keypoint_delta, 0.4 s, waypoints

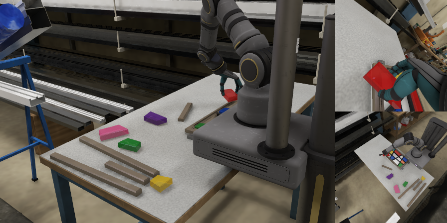R 243 507 1364, 0 100 0, 99 1 17, 45, tips 13 11 105, 18 68 105, 4 69 106. Base. Camera 575, -2 39 92, 100 4 0

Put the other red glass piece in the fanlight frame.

R524501475522500537480499464t501514498i500491499m500494499
